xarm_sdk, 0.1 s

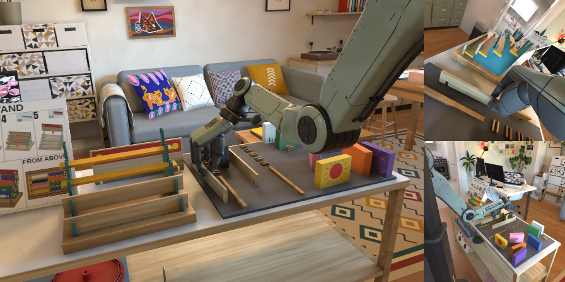R 500 -370 43, 6 4 -100, 88 47 8, 0, tips 19 46 148, 22 66 150, 8 53 81, -13 48 73. Base. Camera 277 491 469, 21 -91 -35, -98 -22 -4
arm.set_servo_cartesian([500.4, -370.1, 42.6, 175.7, -0.3, 118.4])
arm.set_gripper_position(0)
arm.move_thumb(19.2, 46.2, 148.2)
arm.move_index(22.0, 65.9, 149.8)
arm.move_middle(8.3, 52.7, 81.0)
arm.move_ring(-13.3, 48.4, 72.9)
base.move(0.0, 0.0, 0.0)

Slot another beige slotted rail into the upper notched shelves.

arm.set_servo_cartesian([500.4, -370.2, 47.9, 175.7, -0.3, 118.4])
arm.move_thumb(20.4, 57.0, 144.7)
arm.move_index(23.9, 54.2, 145.7)
arm.move_middle(8.3, 52.6, 78.2)
arm.move_ring(-13.3, 49.3, 70.7)
